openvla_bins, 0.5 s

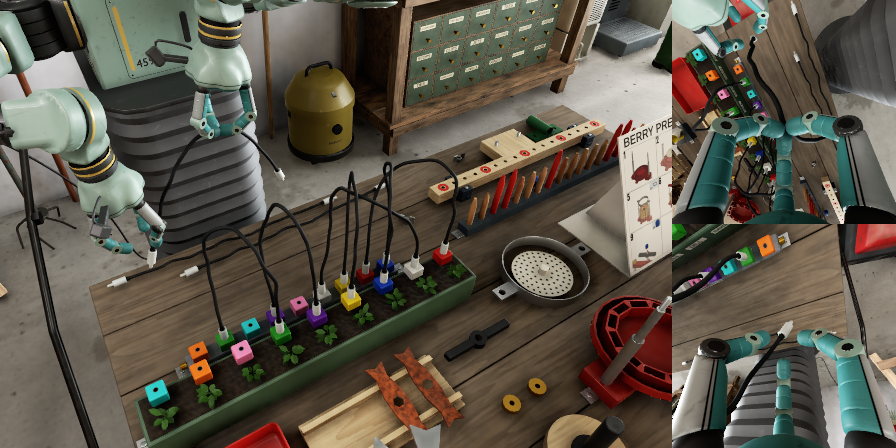R -322 21 808, 11 66 74, -94 -18 30, 37, tips 0 -27 146, 23 13 147, -23 13 147. L -192 -146 791, -17 78 61, -58 -58 57, 3, tips 0 11 133, 6 -5 132, -9 -5 133. Base. Camera 802, 0 -72 -70

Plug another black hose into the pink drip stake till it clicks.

132 145 150 130 131 128 67 128 128 128 128 128 128 128 128 128 128 128 128 128 128 128 0 128 128 128 128 128 128 128 128 128 128 128 128
